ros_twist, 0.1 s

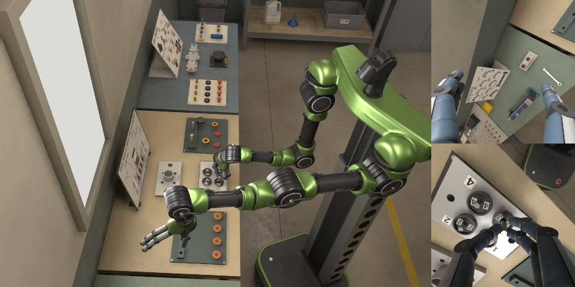R 433 -354 930, 0 1 -100, -38 92 1, 8, tips 0 -10 146, 12 18 147, -12 11 148. L 845 160 1351, 49 -4 -87, -87 -1 -49, 126, tips 0 75 145, 12 -74 147, -12 -74 147. Base. Camera 972 828 2561, -27 -63 -73, -93 35 4

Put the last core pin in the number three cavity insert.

right_twist: {linear: {x: -0.001, y: -0.005, z: -0.013}, angular: {x: 0.00, y: 0.00, z: 0.00}}
right_gripper: {position: 0.000}
right_thumb: {thumb_x: 0.000, thumb_y: 0.000, thumb_z: 0.000}
right_index: {index_x: 0.000, index_y: 0.000, index_z: 0.000}
right_middle: {middle_x: 0.000, middle_y: 0.000, middle_z: 0.000}
left_twist: {linear: {x: 0.000, y: 0.000, z: 0.000}, angular: {x: 0.00, y: 0.00, z: 0.00}}
left_gripper: {position: 0.126}
left_thumb: {thumb_x: 0.000, thumb_y: 0.000, thumb_z: 0.000}
left_index: {index_x: 0.000, index_y: 0.000, index_z: 0.000}
left_middle: {middle_x: 0.000, middle_y: 0.000, middle_z: 0.000}
cmd_vel: {linear: {x: 0.000, y: 0.000}, angular: {z: 0.00}}
